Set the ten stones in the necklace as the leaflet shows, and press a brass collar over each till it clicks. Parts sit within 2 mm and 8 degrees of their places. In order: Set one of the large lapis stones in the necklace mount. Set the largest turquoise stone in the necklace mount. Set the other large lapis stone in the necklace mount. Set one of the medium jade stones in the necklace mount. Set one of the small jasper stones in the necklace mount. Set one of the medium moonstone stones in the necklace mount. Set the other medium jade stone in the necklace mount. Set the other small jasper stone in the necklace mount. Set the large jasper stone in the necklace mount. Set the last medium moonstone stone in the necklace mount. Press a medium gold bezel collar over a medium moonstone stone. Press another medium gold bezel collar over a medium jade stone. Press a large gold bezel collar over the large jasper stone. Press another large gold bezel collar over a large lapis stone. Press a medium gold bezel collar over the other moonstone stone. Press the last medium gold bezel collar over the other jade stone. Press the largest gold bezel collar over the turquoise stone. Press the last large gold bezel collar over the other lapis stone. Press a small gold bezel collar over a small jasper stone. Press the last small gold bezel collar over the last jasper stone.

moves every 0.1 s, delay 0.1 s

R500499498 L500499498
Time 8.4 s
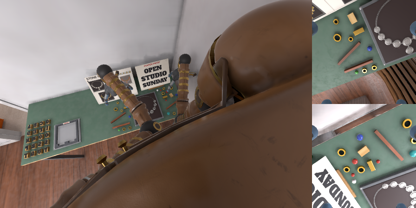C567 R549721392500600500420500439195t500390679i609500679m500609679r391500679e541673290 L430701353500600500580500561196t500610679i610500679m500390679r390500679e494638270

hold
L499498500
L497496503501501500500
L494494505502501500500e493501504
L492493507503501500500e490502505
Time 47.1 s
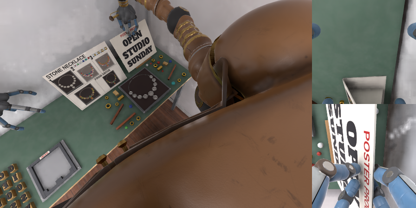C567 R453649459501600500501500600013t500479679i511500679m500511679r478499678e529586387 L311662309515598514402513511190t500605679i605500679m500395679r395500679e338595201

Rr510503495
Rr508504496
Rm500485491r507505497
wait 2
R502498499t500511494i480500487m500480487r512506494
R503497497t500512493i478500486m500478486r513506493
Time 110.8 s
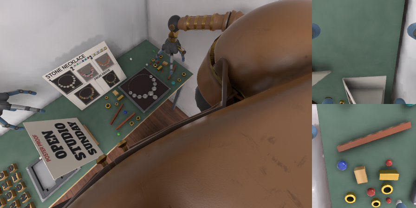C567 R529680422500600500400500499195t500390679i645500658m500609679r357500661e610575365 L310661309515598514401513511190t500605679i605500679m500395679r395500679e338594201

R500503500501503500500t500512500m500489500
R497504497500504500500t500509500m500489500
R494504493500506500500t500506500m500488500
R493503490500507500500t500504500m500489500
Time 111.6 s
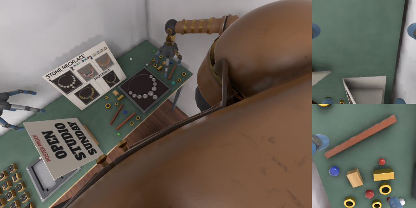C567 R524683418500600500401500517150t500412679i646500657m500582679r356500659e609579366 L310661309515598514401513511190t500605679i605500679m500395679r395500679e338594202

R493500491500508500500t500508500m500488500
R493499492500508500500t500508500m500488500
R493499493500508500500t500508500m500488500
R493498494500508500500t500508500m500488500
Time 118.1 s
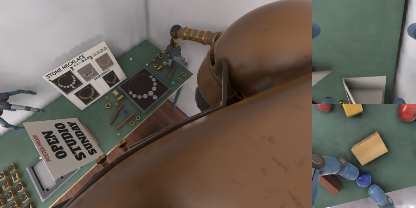C567 R536703436500600499533500594031t500474663i646500657m500525663r356500660e603601363 L310661309515598514401513511190t500605679i605500679m500395679r395500679e338595201

R500502499
hold
R500501499m499501501
Rt500504501m500496501r498500498
hold
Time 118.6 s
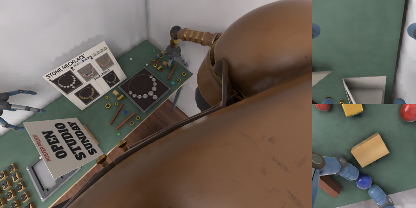C567 R536704436500600500533500594030t500475662i646500657m500524662r356500660e603602363 L310661309515598514401513511190t500605679i605500679m500395679r395500679e338595202

Rt500504501m500496501
Rt500504500m500496500
Rt500505500m500495500
Rt500499500m500500501
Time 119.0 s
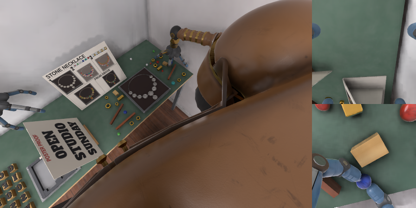C567 R536703436500600500533500594020t500480663i646500657m500520662r357500661e603602363 L310661309515598514401513511190t500605679i605500679m500395679r395500679e338595202

Rt500501499i498500502m500498498r498500498
Rt500502498i493500506m500496497r502500502
Ri492500506r505500504
Ri492500506r506500505
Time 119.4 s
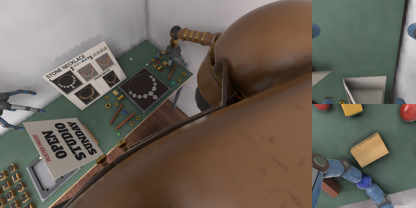C567 R536704436500600500533500594018t500481662i644500660m500519662r359500662e603602363 L310661309515598514401513511190t500605679i605500679m500395679r395500679e338595202

Ri492500506r506500504
Ri492500506r505500504
Ri492500506r504500503
R501497498t500504497i492500506m500493495r504500503
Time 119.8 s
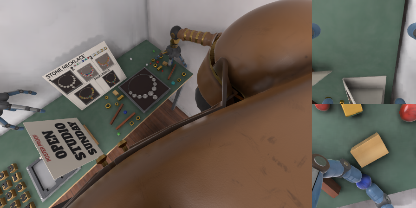C567 R536704436500600500533500594018t500481662i638500664m500519662r366500667e603602362 L310661309515598514401513511190t500605679i605500679m500395679r395500679e338595202

R501488498t500507495m500488492r501500501
R499477498t500508495i492500505r501500501
R497466497i492500505r501500501e502482506
R490463490i492500504r502500501e503480506
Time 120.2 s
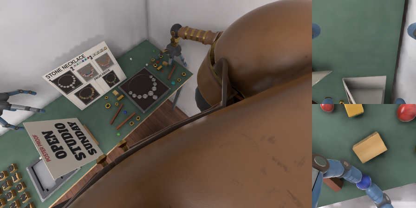C567 R535699436500600500533500594017t500481662i630500670m500518661r368500669e605600362 L310661309515598514401513511190t500605679i605500679m500395679r395500679e338595201

R480469479i492500504r502500501e501486505
R472477470i494500503e497493505
R467484465i494500503e494498505
R465489461e492502505
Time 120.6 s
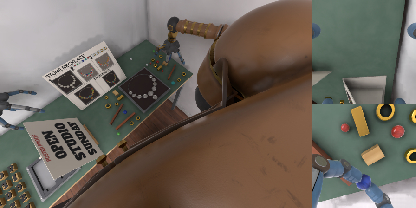C567 R527685428500600500533500594016t500482662i621500675m500518661r375500673e607593363 L310661309515598514401513511190t500605679i605500679m500395679r395500679e338595202

R467491458e491504505
R472491455e494504503
R477493452e496505501
R481498450e497508499
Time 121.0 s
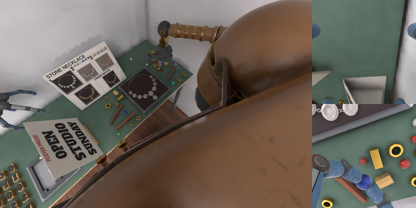C567 R513681410501600500534499594016t500482662i617500677m500518661r376500674e606594364 L310662309515598514402513511190t500605679i605500679m500395679r395500679e338595201

R483506450e495514498
R484511450e493517498
R484513450e492516499
R486514452
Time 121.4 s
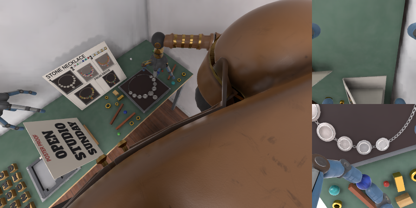C567 R504683388500600500534499594016t500482662i617500677m500518661r376500674e605599363 L310662309515598514401513511190t500605679i605500679m500395679r395500679e338595202

R488513456
R491509465
R494506476
R497503486
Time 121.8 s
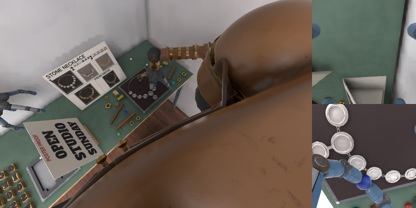C567 R499688371500600500533500594016t500482662i617500677m500518661r376500674e602606361 L310662309515598514401513511190t500605679i605500679m500395679r395500679e338595202

R499501494
hold
hold
hold
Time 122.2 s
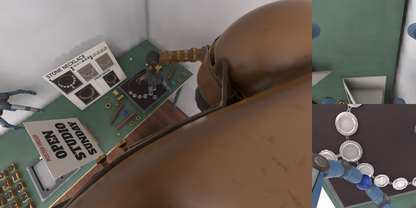C567 R497689366500600500533500594016t500482662i617500677m500518661r376500674e601608361 L310662309515598514401513511190t500605679i605500679m500395679r395500679e338595202

hold
hold
R501499500
hold
R501500500
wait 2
R501501499t500507495i499500500m501491495
R501504499t500505496m501493496
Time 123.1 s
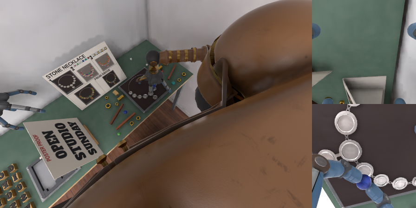C567 R497689366500600500533500594016t500482662i617500677m500518661r376500674e601608361 L310662309515598514401513511190t500605679i605500679m500395679r395500679e338595202

R501506500t500504497i499500500m501495498
R501506500t500503498m501496498
R500505499i501500500m501497498
R500505499t500502498i504500499m500497498r494500496
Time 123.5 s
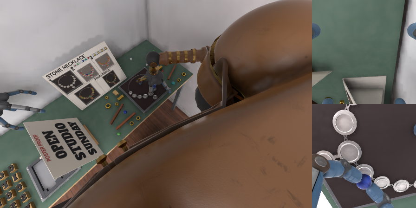C567 R498692366500600500533500594017t500482662i615500677m500518662r376500674e601609361 L310662309515598514401513511190t500605679i605500679m500395679r395500679e338595202

R501506500t500502499i506500497m500498499r492500495e496499503
R501505500t500501499i507500496r491500494e497500502
R501503499i507500496r492500494
R501502499i507500496r494500495
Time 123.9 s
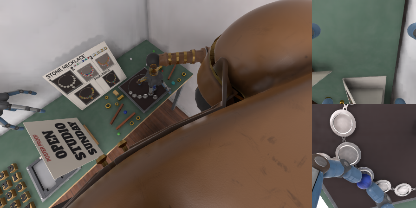C567 R497694366500600500533500594018t500481662i621500674m501519663r370500671e601609361 L310662309515598514401513511190t500605679i605500679m500395679r395500679e338595202

Ri506500497r494500496
Ri505500497r493500495
Ri504500498r493500495
Ri503500498r495500496
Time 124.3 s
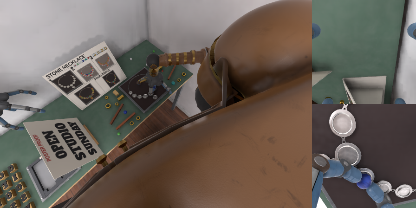C567 R498695366500600500533500594018t500481662i629500670m501519663r367500668e601610360 L310662309515598514401513511190t500605679i605500679m500395679r395500679e338595202

R501500499
R501501499i502500499m500498499r498500498
R500501499t500501499i502500498r496500497
R500502499i502500498m499499499
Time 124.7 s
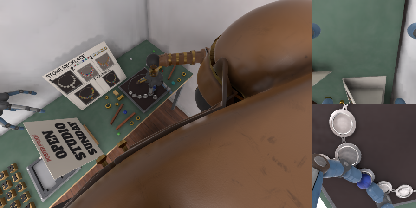C567 R498696366500600500533500594018t500481662i632500668m501519663r365500667e601610360 L310662309515598514401513511190t500605679i605500679m500395679r395500679e338595202

R501503499i502500498
R501502499t500501500
R501502499m500499500
Rt500500501i500500501r501500500
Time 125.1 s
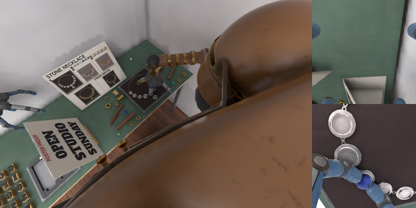C567 R497696366500600500533500594019t500481662i634500666m500519662r361500664e601610360 L310662310515598514401513511190t500605679i605500679m500395679r395500679e338595202

Rt500499500i499500501m500500501r501500501
Rt500498500m500501500
Rt500497500m500503500
Rt500497501m500504501
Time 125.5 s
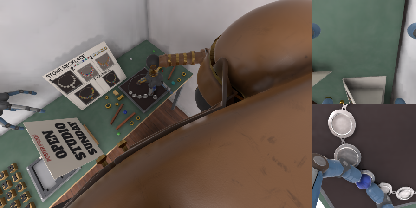C567 R497696366500600500533500594020t500480662i634500667m500519661r361500664e600611360 L310662310515598514401513511190t500605679i605500679m500395679r395500679e338595202

Rt500497500m500504501
Rm500505502
Rt500499500
Ri498500501m500505503
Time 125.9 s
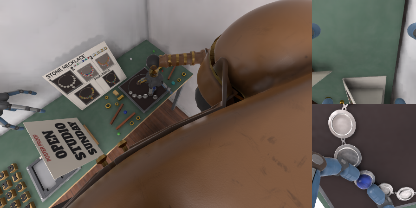C567 R497697366500600500533500594026t500476662i634500666m500521661r362500665e601611360 L310662310515598514401513511190t500605679i605500679m500395679r395500679e338595202

hold
hold
R501492500t500496500i503500498m500505501r497500497
R501483500500499499500t500495500i505500496m500506501r494500495
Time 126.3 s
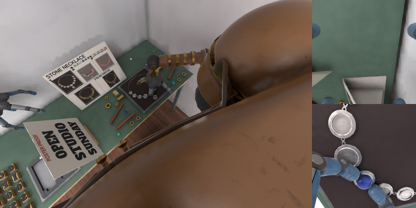C567 R497696366500600500533500594029t500476662i634500667m500525663r362500665e601611360 L310662310515598514401513511190t500605679i605500679m500395679r395500679e338595202

R504477501500492499500t500497501i509500493m500503500r495500496
R507476503500486500500i508500494m499500500e504475510
R512481505500483500500r495500496
R516489508500482500500i504500497m500499500
